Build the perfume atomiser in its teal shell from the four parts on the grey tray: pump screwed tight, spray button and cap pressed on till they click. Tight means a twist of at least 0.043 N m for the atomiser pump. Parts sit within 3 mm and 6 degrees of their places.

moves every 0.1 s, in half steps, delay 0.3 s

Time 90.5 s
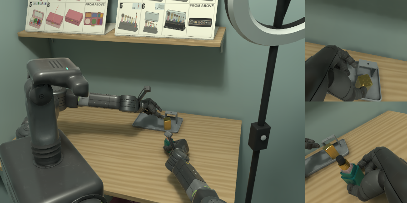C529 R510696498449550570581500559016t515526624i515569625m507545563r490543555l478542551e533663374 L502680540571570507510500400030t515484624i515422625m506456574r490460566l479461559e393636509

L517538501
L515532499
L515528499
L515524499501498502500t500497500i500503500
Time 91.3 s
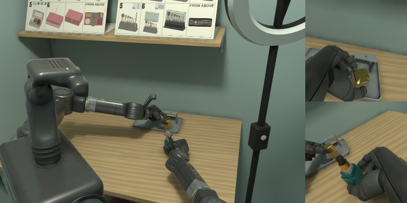C529 R510696498449550570581500559016t515526624i515569625m507545563r490543555l478542551e533663374 L508691541570571507510500401026t515482624i515425625m506456574r490460566l479461559e400641509

Lt500496500i500505500
Lt500496500i500506500
Lt500498499i500503499
Lt501493498i501508498m500500498r500500499l500500499
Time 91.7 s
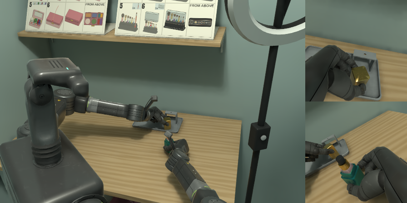C529 R510696498449550570581500559016t515526624i515569625m507545563r490543555l478542551e533663374 L508692541570571507510500401018t515477625i515430626m506456574r490460566l479461559e401641509

Lt501487497i502513497m500500497r500500497l500500497
Lt501486497i502513497m500500497l501500497
L497494497t501485497i502514496m500500497r500500497
L488476496m500500497r500500497l501499498
L477454495500502500500m500500497l500500498
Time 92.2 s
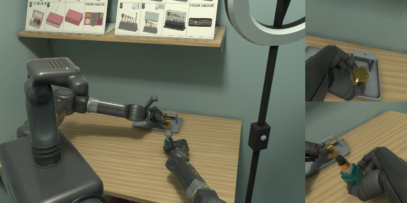C529 R510696498449550570581500559016t515526624i515569625m507545563r490543555l478542551e533663374 L508692541570571507510500401017t515476624i515432625m506456572r490460564l479461557e401641509

L474444492500510500500m500500497r500500497l500500498
L475444487502518499500m500500497l500500498
L483450474502528499500m500500497r500499497l500499498
L494456462500536500500
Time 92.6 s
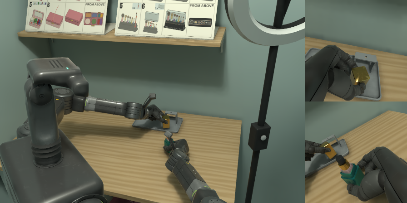C529 R510696498449550570581500559016t515526624i515569625m507545563r490543555l478542551e533663374 L505686540570571506509500400017t515476624i516432625m506456568r490460561l479460555e395638509

L500464456500540500500m500499497r500499498l500499498e467474496
L505470452500540500500e478480497
L507474451500538500500e482486498
L508478449500538500500r500499499l500499499
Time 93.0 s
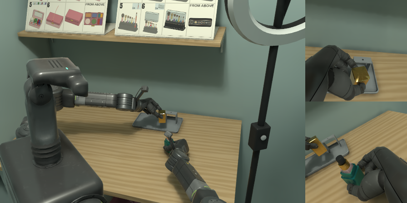C529 R510696498449550570581500559016t515526624i515569625m507545563r490543555l478542551e533663374 L502677534570571491487500401017t515476624i516432625m506456565r490459558l478459552e387634508

L510478448500540500500
L512480447500540500500
L513482449500538500500t502485497r499498500
L514482447499540498500
